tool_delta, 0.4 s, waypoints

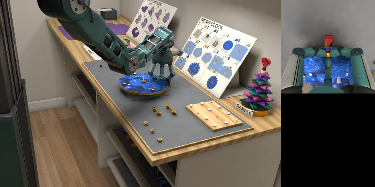R 115 581 1303, 0 100 1, -10 1 -99, 11, tips 0 -14 135, 12 7 135, -11 7 135. Base. Camera 1467, 2 45 89, 100 -4 0

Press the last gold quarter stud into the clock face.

R498501501498499500489t500510494i486492489m514492489 B500500500
